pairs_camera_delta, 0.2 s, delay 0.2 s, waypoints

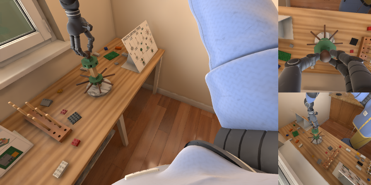R -299 -235 695, -1 65 76, -45 68 -58, 25, tips 0 -25 176, 15 23 177, -15 23 178. Base. Camera 687, 0 -65 -76

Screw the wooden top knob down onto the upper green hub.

position x=+0 y=+1 z=+2 rotation rx=+0.4 ry=+29.0 rz=+34.5 grip=-15 thumb thumb_x=+0 thumb_y=+10 thumb_z=-3 index index_x=+0 index_y=-6 index_z=-2 middle middle_x=+0 middle_y=-9 middle_z=-3 | base forward=+0 left=+0 turn_left=+0.0
